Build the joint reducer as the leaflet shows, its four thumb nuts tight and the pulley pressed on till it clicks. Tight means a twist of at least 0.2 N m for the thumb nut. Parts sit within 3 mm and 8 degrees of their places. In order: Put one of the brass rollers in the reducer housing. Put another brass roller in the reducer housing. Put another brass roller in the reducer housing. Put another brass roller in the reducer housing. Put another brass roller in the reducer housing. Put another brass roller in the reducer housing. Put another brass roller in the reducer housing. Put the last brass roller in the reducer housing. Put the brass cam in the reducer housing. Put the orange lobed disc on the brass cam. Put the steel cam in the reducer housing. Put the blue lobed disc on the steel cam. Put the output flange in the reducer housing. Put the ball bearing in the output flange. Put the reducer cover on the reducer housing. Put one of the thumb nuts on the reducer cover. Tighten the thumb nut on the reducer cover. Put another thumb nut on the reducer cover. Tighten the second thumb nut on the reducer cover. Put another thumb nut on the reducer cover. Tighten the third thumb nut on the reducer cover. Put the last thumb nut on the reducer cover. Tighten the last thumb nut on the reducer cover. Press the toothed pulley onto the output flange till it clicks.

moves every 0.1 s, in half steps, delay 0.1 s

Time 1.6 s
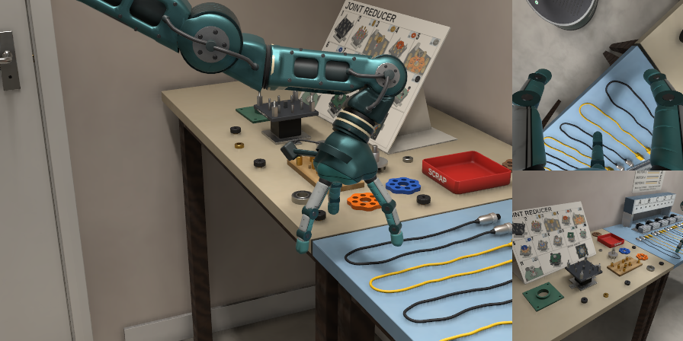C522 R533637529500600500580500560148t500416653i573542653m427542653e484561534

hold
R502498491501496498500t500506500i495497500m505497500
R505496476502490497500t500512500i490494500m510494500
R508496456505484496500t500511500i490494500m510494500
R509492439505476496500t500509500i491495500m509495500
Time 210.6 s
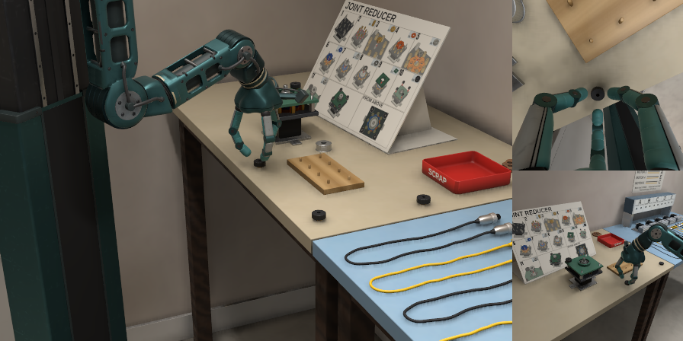C522 R499645641500600500438500421036t500474652i523513653m477513653e436599587

R500520500
R500518500
R500512500
hold
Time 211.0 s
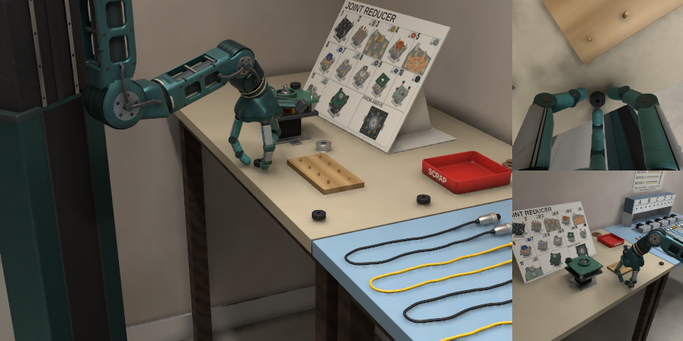C522 R498650641500600500438500421036t500474652i523513653m477513653e435599587

hold
Rt500504500i496497500m505497500
hold
Rt500504500i496497500
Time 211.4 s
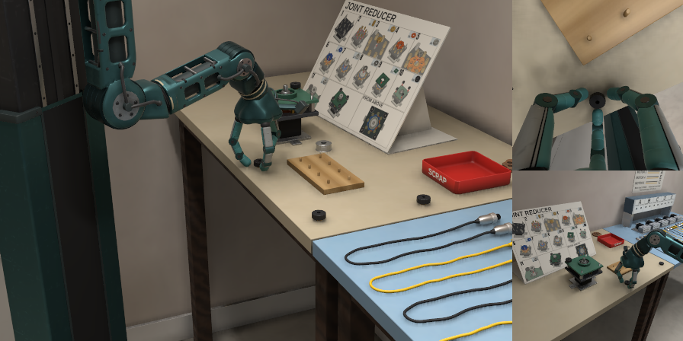C522 R498651641500600500438500421035t500474652i522513653m478513653e435599587

Rt500504500i495497500m505497500
Rt500504500m505497500
Rt500504500i495497500m505497500
Rt500501500i498499499m502499499
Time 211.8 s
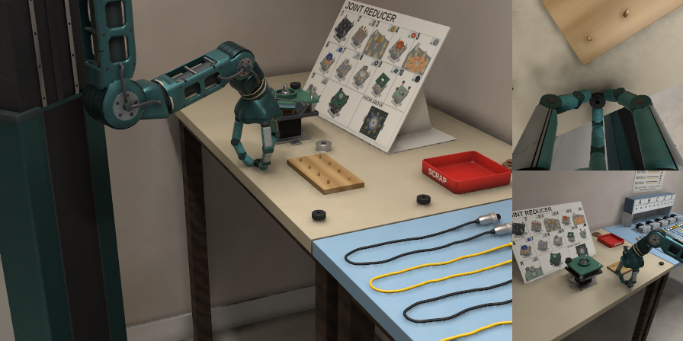C522 R498651641500600500438500421023t500480652i517510653m483510653e435599587

Rt500504498i494496496m506496496
Rt500507496i490494494m510494494
Rt500508496i489493494m511493494
hold
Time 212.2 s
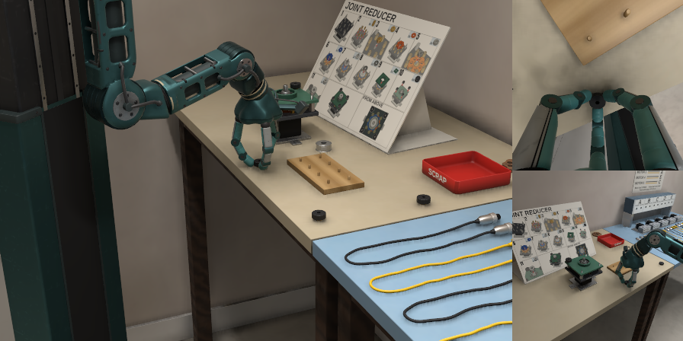C522 R498651641500600500438500421020t500481652i516509652m484509652e435599587

hold
R500490500500496500500
R500480500500492500500
R502474501500488500500
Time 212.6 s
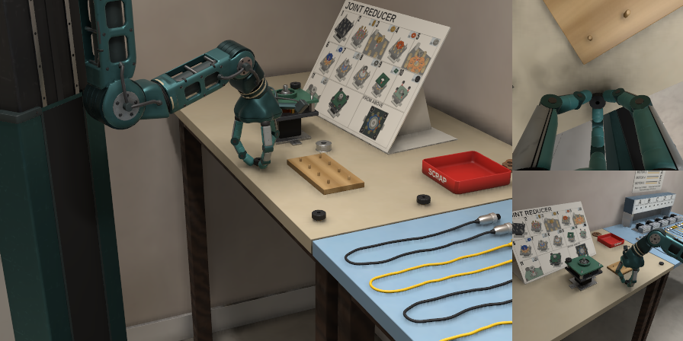C522 R498650641500600500439500421020t500481652i516509652m484509652e435599587

R500470500500482500500
R500460503500474500500
R502456507500468500500
R505458516500466500500
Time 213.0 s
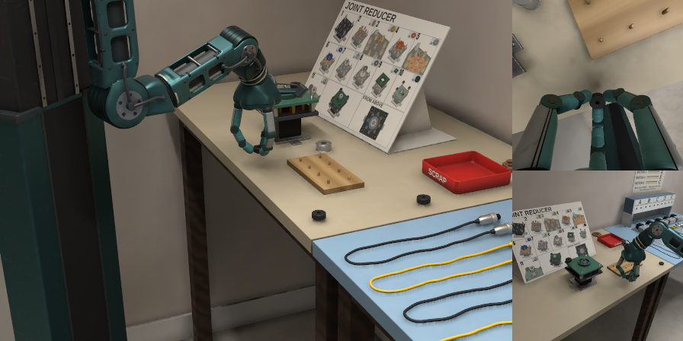C522 R498642641500600500454500411020t500481652i516509652m484509652e437600588

R508462526499464502500
R509466532499464502500
R509470534500464500500
R511472536500464500500
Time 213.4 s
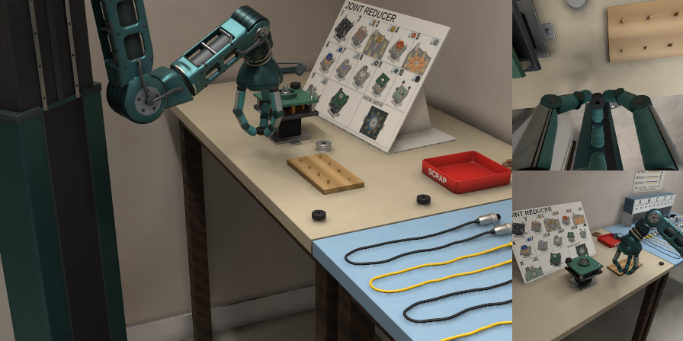C522 R500635646500600500476500403020t500481652i516509652m484509652e444599593

R511474538499464502500
R511474538499464502500
R510474540502464501500
R511476541502466501500
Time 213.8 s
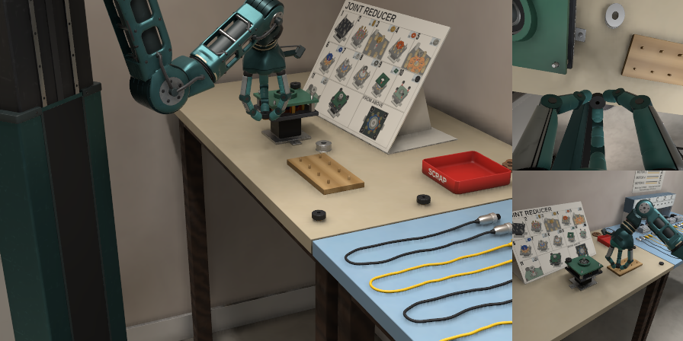C522 R502628655500600499507499400020t500481652i516509652m484509652e454597601

R513476540500466500500
R511474538500464500500
R510474540500464500500
R511476538502464501500
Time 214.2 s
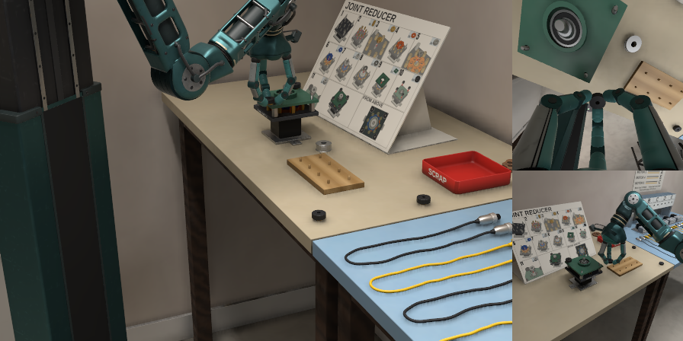C522 R505622664501600500534500406020t500481652i516509652m484509652e463594609

R511478536502464501500
R509484532500468500500
R507492528500472500500
R504504515500478500500
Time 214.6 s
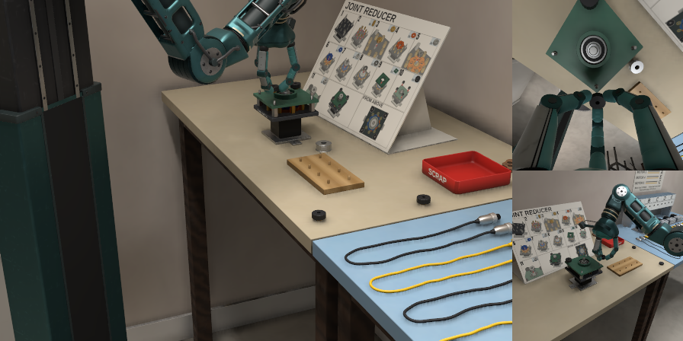C522 R507618672500600500557500418020t500481652i516509652m484509652e471588617

R501512506500486500500
R500508500500492500500
hold
hold
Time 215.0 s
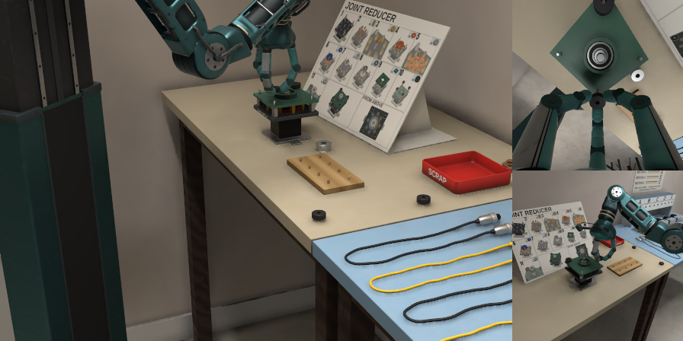C522 R507620673500600500565500424020t500481652i516509652m484509652e472587619

hold
R500514500
R500526500
R500522500
R501514498
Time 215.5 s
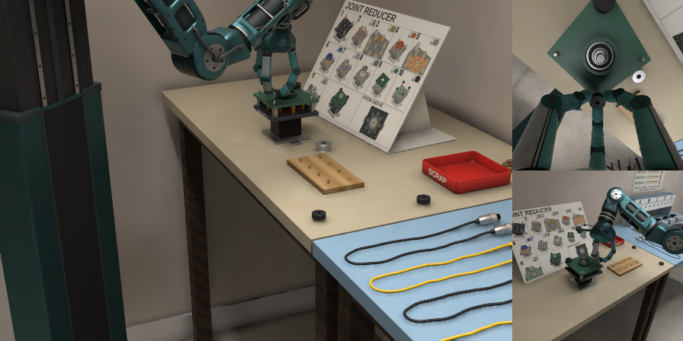C522 R507623673500600500564500424020t500481652i516509652m484509652e472587619

R500510497
R500510500
hold
hold
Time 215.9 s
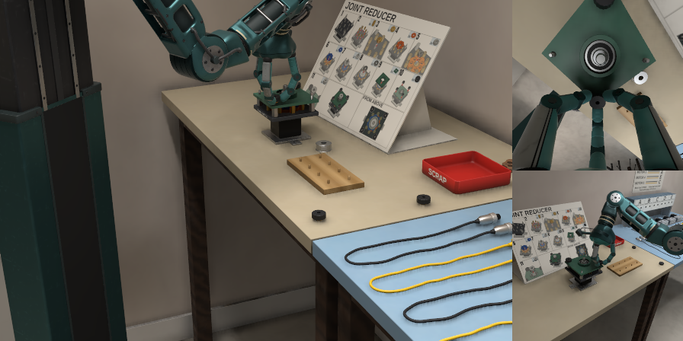C522 R507626673500600500564500424020t500481652i516509652m484509652e471588618

R500500500500530500500
R500502500500558500500
R500502500500568500500
R500500500500564500500
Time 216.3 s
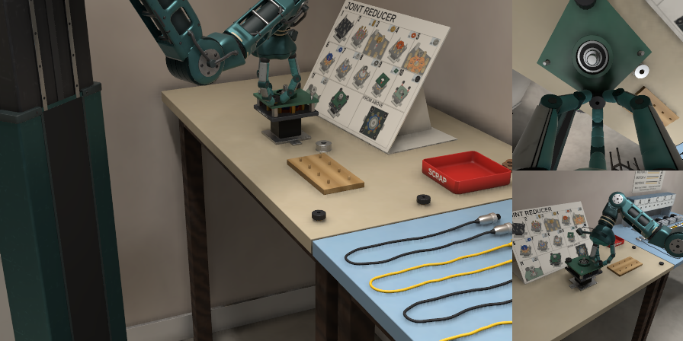C522 R507626673500600500552500415020t500481652i515509652m484509652e469589616

R500500500501540498500
hold
R500500500500502500500
hold
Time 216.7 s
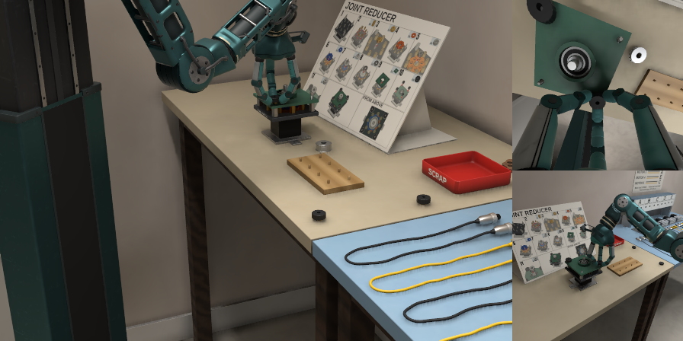C522 R507626673500600500517500402020t500481652i516509652m484509652e465592614

hold
Rt500505498i493496497m508495496
Rt500502499i497498499m503498499
Rt500499500i501500500m499500500
Rt500499500m499501500
Rt500498500i501501500m498501500
Rt500498500i502501500m498501500
R500502500t500495500i505503500m495503500
Rt500496500
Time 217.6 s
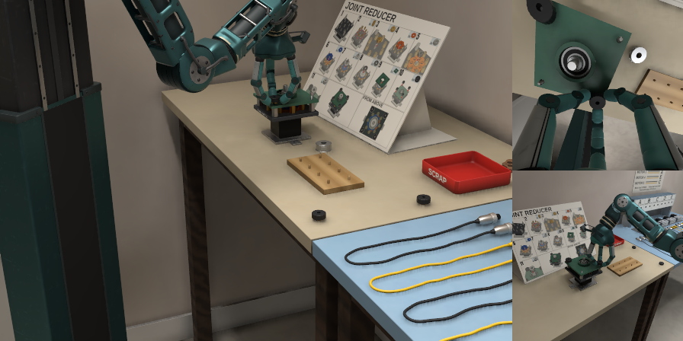C522 R507626673500600500517500402026t500478652i518510652m482511652e465592614

Ri504502500
hold
R500500500500494500500t500499501
R500500500500462500500
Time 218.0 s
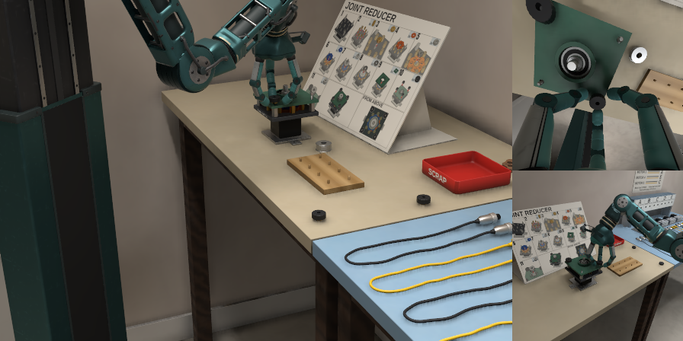C522 R507626673500600500518500402035t500474652i522513652m478513652e465592614

R500500500500436500500
R502500501500454500500
R502500501502482501500
hold
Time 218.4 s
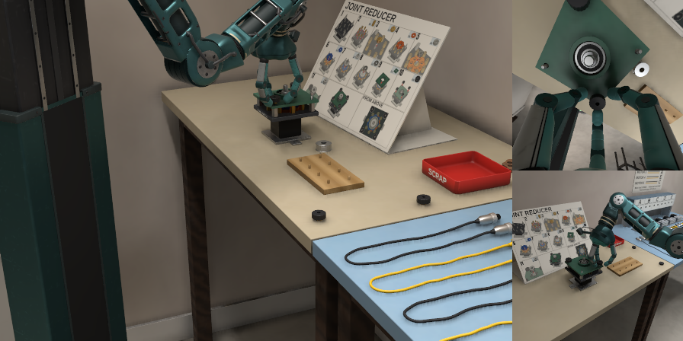C522 R507626674500600500548500412036t500473653i523513652m478513652e469589616

hold
R479498514
R463498525
R480500510
